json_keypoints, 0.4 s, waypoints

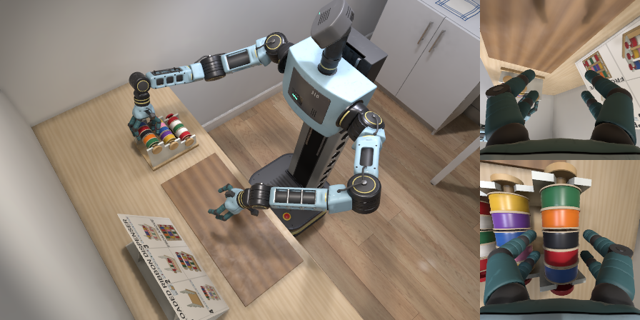R 640 -360 141, 25 31 -92, 97 0 26, 67, tips 19 -42 131, 19 42 131, -19 42 131, -19 -41 131. L 579 97 181, 33 -54 -78, 85 53 0, 72, tips 19 44 131, 19 -44 131, -19 -44 131, -19 44 131. Base. Camera 860 524 1333, -33 -40 -86, -81 59 4
{"right": {"points": [610.1, -396.8, 250.9, 597.5, -360.0, 129.3, 681.6, -359.8, 151.9], "thumb": [18.9, -41.7, 130.7], "index": [18.6, 41.6, 131.4], "middle": [-18.6, 41.7, 131.0], "ring": [-18.6, -41.1, 131.1]}, "left": {"points": [539.3, 161.2, 273.8, 618.5, 121.1, 180.8, 540.4, 72.8, 180.5], "thumb": [18.6, 44.0, 131.3], "index": [18.6, -44.1, 131.4], "middle": [-18.6, -43.6, 131.1], "ring": [-18.6, 43.6, 130.9]}, "base": [0.0, 0.0, 0.000]}

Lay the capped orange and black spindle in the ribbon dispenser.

{"right": {"points": [583.2, -413.9, 331.7, 570.7, -377.8, 210.0, 654.4, -377.4, 232.4], "thumb": [18.9, -42.1, 130.6], "index": [18.6, 41.3, 131.4], "middle": [-18.6, 41.3, 131.0], "ring": [-18.6, -41.2, 131.0]}, "left": {"points": [539.2, 160.8, 273.8, 618.2, 120.7, 180.9, 540.5, 72.6, 180.5], "thumb": [18.6, 43.8, 131.3], "index": [18.6, -43.7, 131.4], "middle": [-18.6, -43.8, 131.7], "ring": [-18.6, 43.8, 131.5]}, "base": [0.0, 0.1, 0.000]}
